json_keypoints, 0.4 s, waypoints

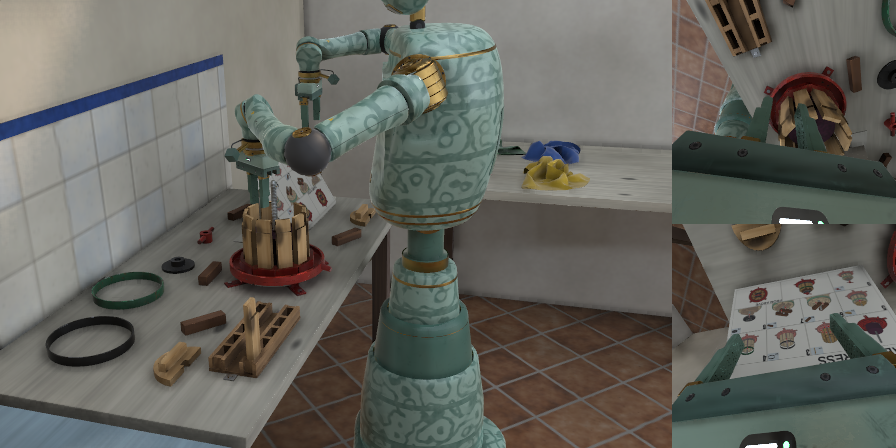R 338 -399 328, 0 0 -100, 20 98 0, 110. L 410 191 266, 0 0 -100, 71 -70 0, 30. Base. Camera 115 1821 821, 6 -93 -35, -100 -6 -2
{"right": {"points": [338.6, -399.1, 448.2, 325.4, -463.1, 328.4, 351.6, -335.8, 328.0]}, "left": {"points": [409.1, 190.9, 385.7, 427.5, 173.1, 265.9, 391.9, 208.2, 265.6]}, "base": [0.0, 0.0, 0.000]}

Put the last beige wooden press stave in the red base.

{"right": {"points": [338.7, -399.3, 448.1, 325.5, -463.4, 328.4, 351.7, -336.1, 327.9]}, "left": {"points": [398.2, 345.9, 347.4, 419.8, 333.9, 227.4, 376.1, 358.1, 227.5]}}
